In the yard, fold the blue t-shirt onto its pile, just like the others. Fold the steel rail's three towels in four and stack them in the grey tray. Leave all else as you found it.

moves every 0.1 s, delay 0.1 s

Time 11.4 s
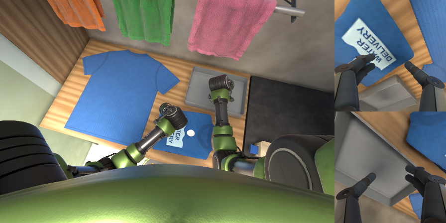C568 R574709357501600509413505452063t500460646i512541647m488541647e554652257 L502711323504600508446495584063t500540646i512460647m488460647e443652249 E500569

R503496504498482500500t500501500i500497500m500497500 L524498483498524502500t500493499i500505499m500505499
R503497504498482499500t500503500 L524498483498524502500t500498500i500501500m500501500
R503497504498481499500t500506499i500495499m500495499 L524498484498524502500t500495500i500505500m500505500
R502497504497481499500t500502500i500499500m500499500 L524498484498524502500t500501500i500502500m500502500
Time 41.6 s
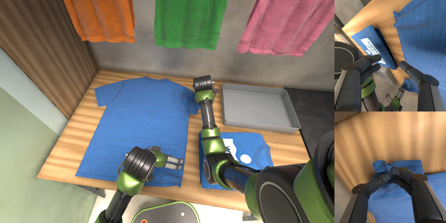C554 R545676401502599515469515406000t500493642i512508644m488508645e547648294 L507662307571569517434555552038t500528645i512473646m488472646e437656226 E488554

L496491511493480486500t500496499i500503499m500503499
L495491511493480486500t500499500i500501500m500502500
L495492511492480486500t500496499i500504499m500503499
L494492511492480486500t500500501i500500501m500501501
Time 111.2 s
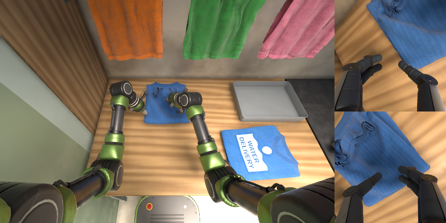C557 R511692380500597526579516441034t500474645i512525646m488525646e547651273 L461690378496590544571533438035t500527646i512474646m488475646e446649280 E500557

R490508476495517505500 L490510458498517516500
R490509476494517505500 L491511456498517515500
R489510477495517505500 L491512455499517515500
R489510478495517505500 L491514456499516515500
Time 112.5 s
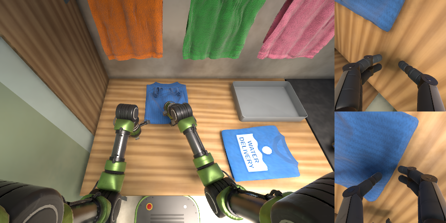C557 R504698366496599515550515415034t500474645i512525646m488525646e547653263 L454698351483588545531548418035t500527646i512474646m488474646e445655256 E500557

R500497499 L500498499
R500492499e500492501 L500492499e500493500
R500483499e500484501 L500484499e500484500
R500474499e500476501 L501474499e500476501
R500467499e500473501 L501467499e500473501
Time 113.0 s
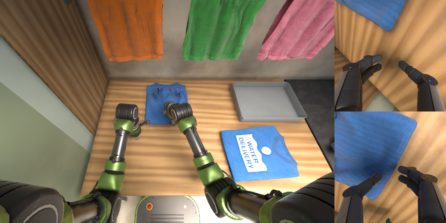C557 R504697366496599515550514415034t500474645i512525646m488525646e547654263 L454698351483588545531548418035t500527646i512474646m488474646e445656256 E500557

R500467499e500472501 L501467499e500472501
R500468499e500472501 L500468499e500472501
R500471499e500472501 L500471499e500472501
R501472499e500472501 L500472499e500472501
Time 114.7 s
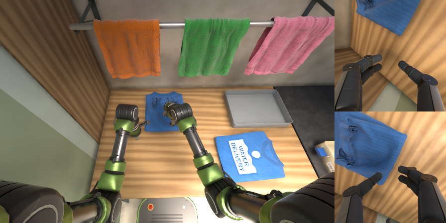C557 R504698366496599515550515415034t500474645i512525646m488525646e546653263 L454698352483588545531548418035t500527646i512474646m488474646e444655257 E500557

B507522441
B506521446
B505516458
B503509476
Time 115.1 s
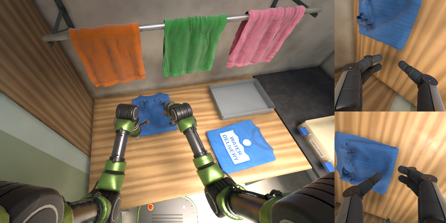C557 R504698366496599515550514415034t500474645i512525646m488525646e548653263 L455698351483588545531548418035t500527646i512474646m488474646e446655256 E500557

hold
hold
hold
hold
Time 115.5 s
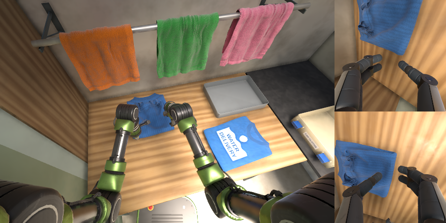C557 R504698366496599515550515415034t500474645i512525646m488525646e547653262 L455698351483588545531548418035t500527646i512474646m488474646e446655256 E500557

hold
hold
R498505500 L499505501499500500500
R498512501 L500512502498501499500
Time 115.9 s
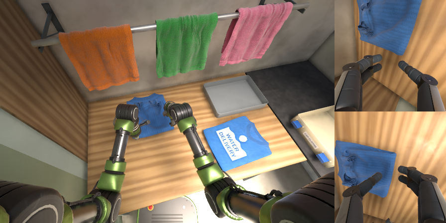C557 R504698366496599515550515415034t500474645i512525646m488525646e547653263 L454698351483588545531548418035t500527646i512474646m488474646e445655256 E500557

R497522502499501501500 L500521505496502498500
R495530503498501502500 L499529508494502498500
R494535504498502502500 L499534509492502497500
R494537504498502502500 L498537509491502497500
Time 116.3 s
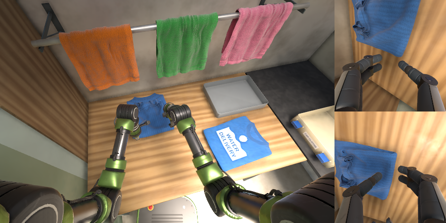C557 R503704367496599514550514414034t500474645i512525646m488525646e546653264 L454704353485590542531545416035t500527646i512474646m488474646e445654259 E500557

R495538503 L499537509490503496500
R495538502499501501500 L499537508490503496500
R496538501 L499537507489503496500
R496538501 L499537506488503496500
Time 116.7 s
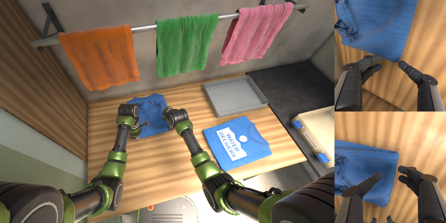C557 R501716368494599512548513413034t500474645i512525646m488525646e545652267 L454716356489594532530534411035t500527646i512474646m488474646e446653267 E500557

R497538500 L499537505488502496500
R498536500 L499536503490502497500
R500532499 L499531501493501498500
R500525499 L500524499496501499500
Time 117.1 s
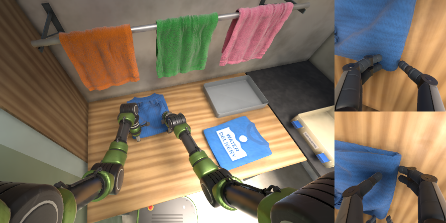C557 R500729369494599511548513413034t500474645i512525646m488525646e543651270 L454729358494598520528521406035t500527646i512474646m488474646e446649279 E500557

R500515499 L501514499498500499500
L501507499
hold
Ri500501500
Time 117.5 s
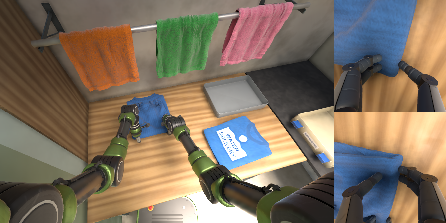C557 R500735369494599512548513413034t500474645i512525646m488525646e543650273 L454735358495599516528517406035t500526645i512474646m488475646e446647284 E500557

Li500501501m500500501
Rt500500501i500502501
Ri500501500 Lt500499500i500501500
Rt500504499i500498500m500497499 L500502500t500495499i500503499m500503499
R500502500t500509498i500493499m500493499 L500502501t500491498i500507498m500506498
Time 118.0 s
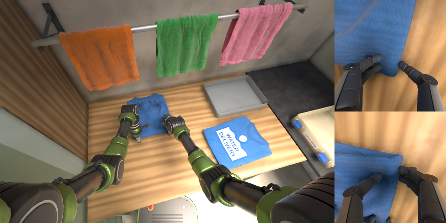C557 R500735370494599512548513413034t500474645i512525646m488525646e542650274 L454735358496599516528516405034t500526645i512474647m488474647e446647285 E500557

R499502501t500513496i500490498m500489498 Lt500487496i500510497m500510497
Rt500517493i500486496m500486496 L500501501t500485495i500513497m500513497
R499501500t500515495i500488497 Lt500487495i500512497m500512497
R500500500m500491498 L500501500t500489496i500511497m500512497
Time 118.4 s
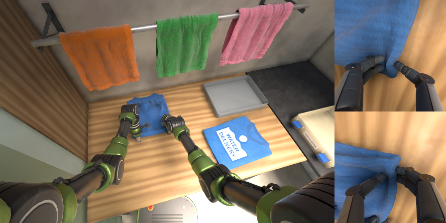C557 R500735370494599512548513413016t500484642i512517644m488517645e542650274 L454735359495599516528517406017t500515642i512481645m488480645e446647285 E500557

R500500501t500505499i500494499 L500501500t500494499i500508498m500509498
R500500501t500505499
R500500501t500505499i500495499 L500500500m500507499
R500500501t500508498i500492498m500493498 L499501500t500493498i500508498m500509498
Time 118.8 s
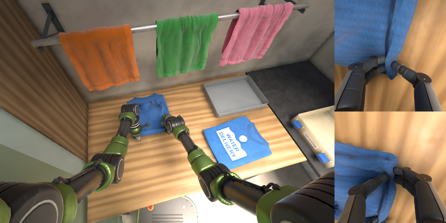C557 R499735370494599512548513413007t500489641i512513644m488513644e542650274 L454735359495599517528517406007t500510641i512486644m488486644e446646286 E500557

R500500501m500492498 L499501501
R499501501t500512495i500488496m500488496 L499501501t500488495i500512497m500512496
R499501502t500514493i500487495m500487495 L499501502t500486493i500513495m500513495
R499501502i500487495m500487495 Lt500485493i500513495m500513495
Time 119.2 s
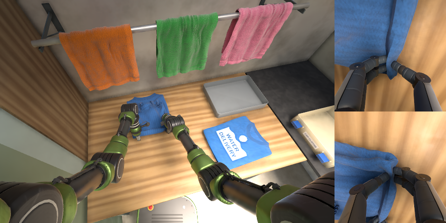C557 R499735371494599512548513413005t500490642i512512644m488512645e542649275 L453735360496599516528517406005t500510642i512488644m488488644e446646287 E500557

R499500502t500514493i500487495 L499501502
R499500502 Li500513495
hold
hold
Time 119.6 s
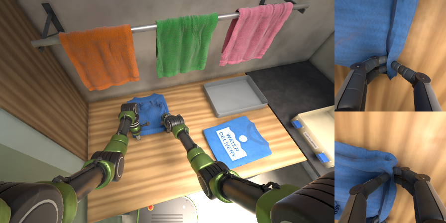C557 R499735372494599512548513413004t500490642i512512644m488512645e541649276 L453735361496599516528517406004t500509642i512488645m488489644e446645288 E500557

hold
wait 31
R500497500 L500498500502500501500
R500493500501499500500 L500493500504499502500
R501485500502498499500 L499486499508499503500
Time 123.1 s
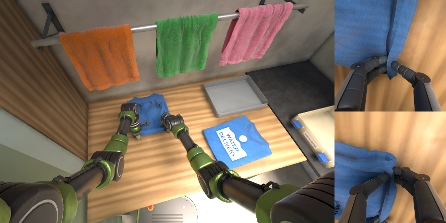C557 R498735372494599512548513413004t500490642i512512645m488512645e541649276 L453735361495598517528517406004t500509642i512488645m488489644e446646288 E500557

R501478500503498499500 L499479499511499504500
R501471499504498499500m500487495 L500472498514499504500m500513495
R501468499504498499500t500514494 L501468497515499505500
R501465499504497499500i500487495 L500466497514499505500
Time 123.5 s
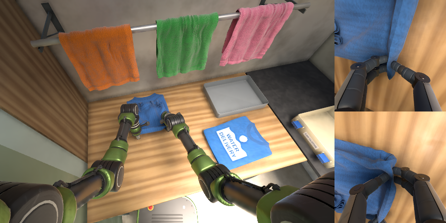C557 R499729372495599514549515414004t500490642i512511644m488512645e542650272 L453729361492596527528528408003t500509642i512488645m488489644e446649278 E500557

R501465499504497499500t500515493m500486494 L500465497514498504500t500485493
R501465500 L500465498513498504500i500514494
R501465499504498500500 L501465498513499504500
R501465499504498500500 L501465498513499505500m500514494
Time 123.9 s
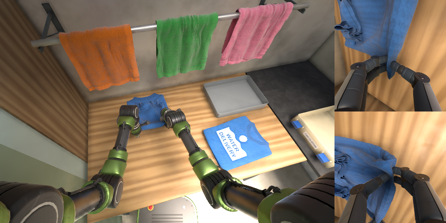C557 R499718372495598518552518417004t500490642i512511645m488512645e544651269 L453718361487590541528543414003t500508642i512488645m488489645e446653267 E500557

R500464498505498500500 L501465497514499505500
R500464497504498500500 L501465497513499505500
R500464497504498500500 L501465497513500504500
R501464498504498501500 L500465497512500504500
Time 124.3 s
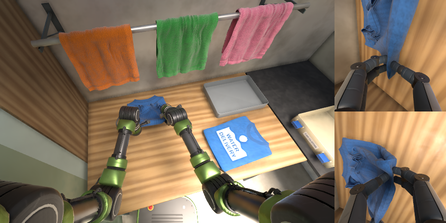C557 R499707372495597523554522419004t500490642i512511645m488512645e545652265 L453707361482582554526557422002t500508642i512488645m488489645e446654259 E500557

R501464498504498501500 L500465497512500504500
R501465498504498501500 L501465497511499504500
R501465497504498500500 L501465497511499504500
R501464497504498500500 L501465497511499504500
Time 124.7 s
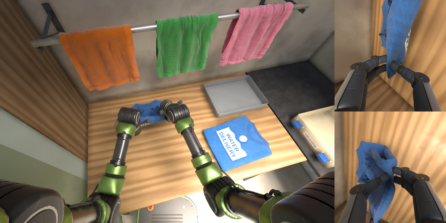C557 R499696372493596527555526421004t500490642i512511645m488512645e546653263 L453696360479574564524567430002t500508642i512488645m488489645e445655253 E500557

R501464497504498500500 L501465496511499504500i500515494
R501464497504498500500i500486494 L501465497511499504500
R501464497504498501500 L501465496511500504500
R501464497504499501500 L501465497510500504500
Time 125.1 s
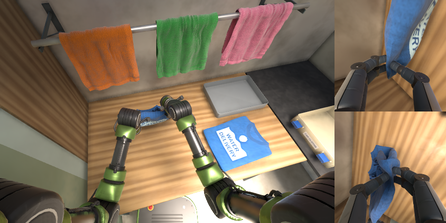C557 R499684371493595531557529423004t500490642i512511645m488511645e547653263 L453684360475565572522576439002t500507642i512488646m488489645e444655249 E500557

R501464497504499501500 L500465497509500503500
R501464497505499501500 L501465496508499503500
R501464497505499500500 L501465496508499503500
R501464496505499500500 L501465496508499503500
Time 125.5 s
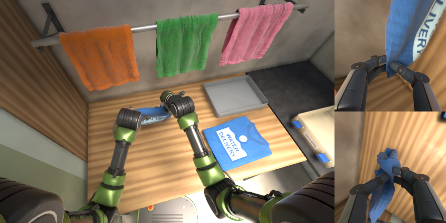C557 R499673371491593535558533425004t500490642i512511645m488511645e547653262 L453673359473556578519583447002t500507642i512488646m488489645e444655246 E500557

R501464496505499500500 L501464496508499503500
R501464496505498501500 L501464496507500503500t500486493
R501464496505498501500 L501464496507500503500
R501465495505499501500 L501465496507499503500
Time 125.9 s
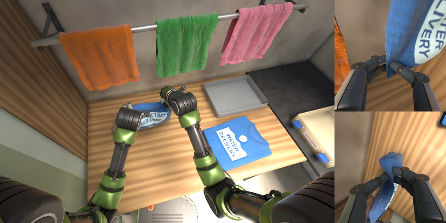C557 R499661370491591540558537428004t500490642i512511645m488511645e546653263 L453662359470549582517587454002t500507641i512488646m488489645e444655246 E500557

R501465495505499501500 L501465495508499503500
R501465495505499501500 L501465495507499503500
R501464495505499500500 L501465494507499503500
R501464494505499500500 L501465495507499502500
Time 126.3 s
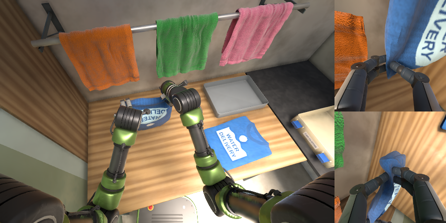C557 R500650369489589545559542431004t500490642i512511645m488511645e546653264 L453650357469541585514591461002t500507641i512488646m488488645e444655246 E500557

R502465494505499500500 L501466495507500502500t500486493
R502470495505499501500 L501470495506500502500m500515494
R501476496 L501476496505500502500
R501485497 L501485497i500516493
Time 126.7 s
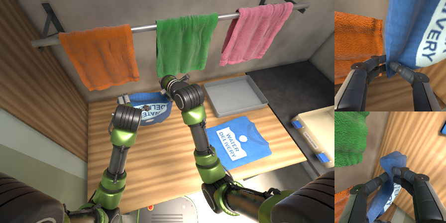C557 R500639368488586549560546434004t500490642i512511645m488511645e545652266 L454640356467534588512594468002t500507641i512487646m488488645e445655248 E500557

Lm500515493
hold
hold
hold
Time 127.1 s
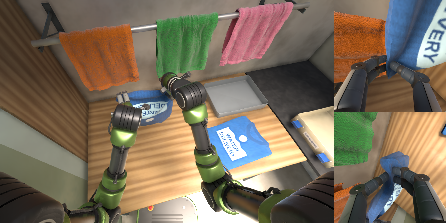C557 R500636367488585550559547435004t500490642i512511645m488511645e544652267 L454636356467532589511595470002t500507641i512488646m488489646e445655249 E500557

hold
hold
hold
hold
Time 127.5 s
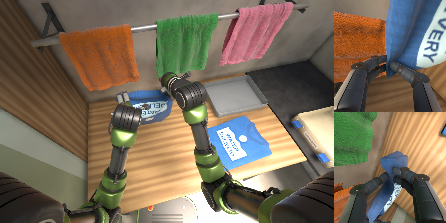C557 R500636367488585550559547435004t500490642i512511645m488511645e544652267 L454636356467532589511595470002t500507641i512488646m488489646e445655249 E500557

hold
hold
hold
hold
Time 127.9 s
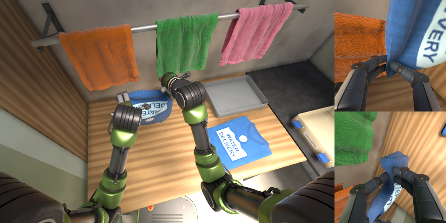C557 R500636367488586550559547435004t500490642i512511645m488511645e544652267 L454636356467532589511595470002t500507641i512488646m488489646e445655249 E500557

hold
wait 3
B499498499
B495491492
B488480481
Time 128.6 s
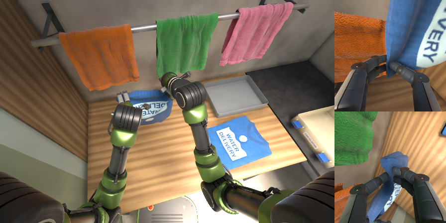C557 R500636367488586550559547435004t500490642i512511645m488511645e544652267 L454636356467532589511595470002t500507641i512488646m488489646e445655249 E500557

L504497497 B481467468
B475457459
B471451453
B469450452
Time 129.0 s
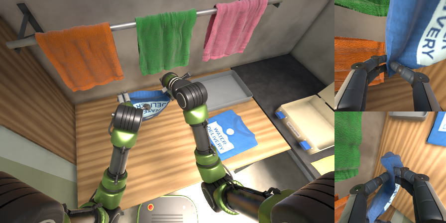C557 R502636366488586550560547435004t500490642i512511645m488511645e547652265 L456636355467532589512595470002t500507641i512488646m488489646e448655248 E500557

B471453455
B476460462
B483471472
B491485484
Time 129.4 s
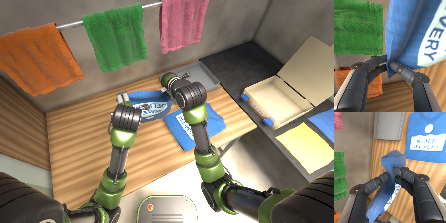C557 R499635368487585551559548435004t500490642i512511645m488511645e541652268 L453635356466531589511595471002t500507641i512488646m488489646e442655250 E500557

hold
hold
hold
hold
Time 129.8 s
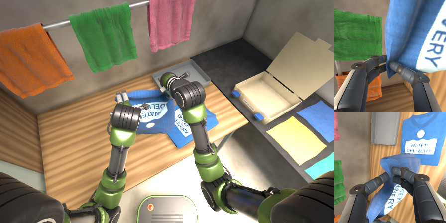C557 R499636368488585550560547435004t500490642i512511645m488511645e543652268 L453636356467532589511595470002t500507641i512488646m488489646e444655249 E500557

hold
hold
hold
hold
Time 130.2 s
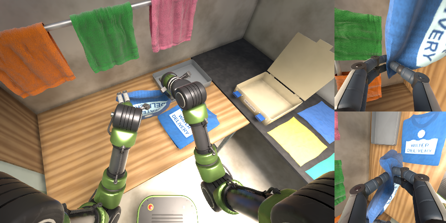C557 R500636367488585551559547435004t500490642i512511645m488511645e544652267 L454636356467532589511595470002t500507641i512488646m488489646e445655249 E500557

hold
hold
hold
hold
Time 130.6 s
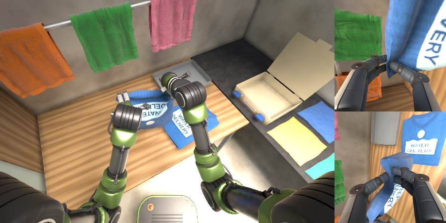C557 R500636367488586550560547435004t500490642i512511645m488511645e544652267 L454636356467532589511595470002t500507641i512488646m488489646e445655249 E500557

hold
L501499498
hold
hold
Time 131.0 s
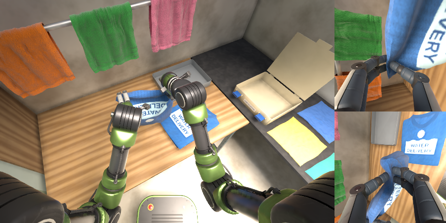C557 R500636367488585550560547435004t500490642i512511645m488511645e544652267 L454636356467532589511595470002t500507641i512488646m488489646e445655249 E500557

hold
hold
hold
hold
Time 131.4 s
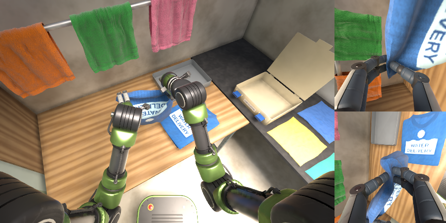C557 R500636367488585550560547435004t500490642i512511645m488511645e544652267 L454636356467532589511595470002t500507641i512488646m488489646e445655249 E500557

hold
hold
hold
hold
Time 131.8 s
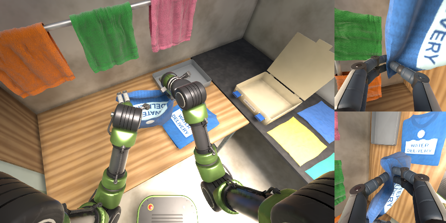C557 R500636367488585550560547435004t500490642i512511645m488511645e544652267 L454636356467532589511595470002t500507641i512488646m488489646e445655249 E500557

hold
hold
hold
hold
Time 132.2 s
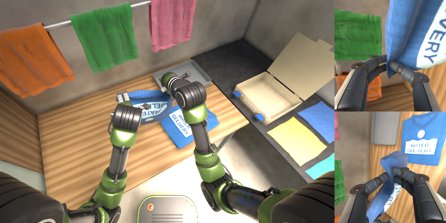C557 R500636367488585550560547435004t500490642i512511645m488511645e544652267 L454636356467532589511595470002t500507641i512488646m488489646e445655249 E500557

hold
hold
hold
hold
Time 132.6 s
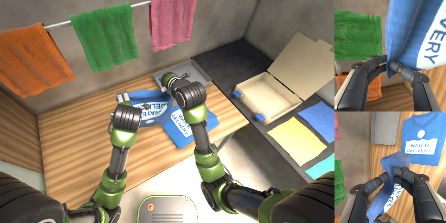C557 R500636367488585550560547435004t500490642i512511645m488511645e544652267 L454636356467532589511595470002t500507641i512488646m488489646e445655249 E500557

hold
hold
hold
hold
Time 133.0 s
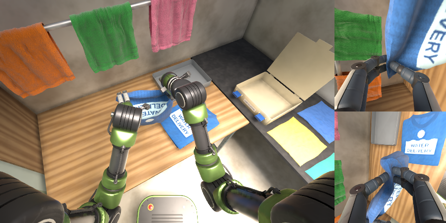C557 R500636367488585550560547435004t500490642i512511645m488511645e544652267 L454636356467532589511595470002t500507641i512488646m488489646e445655249 E500557

hold
hold
hold
hold
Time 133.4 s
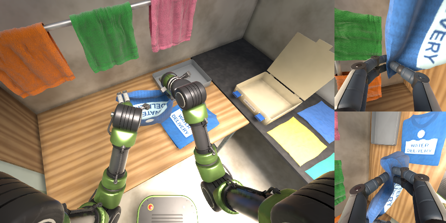C557 R500636367488585550560547435004t500490642i512511645m488511645e544652267 L454636356467532589511595470002t500507641i512488646m488489646e445655249 E500557

hold
hold
hold
hold
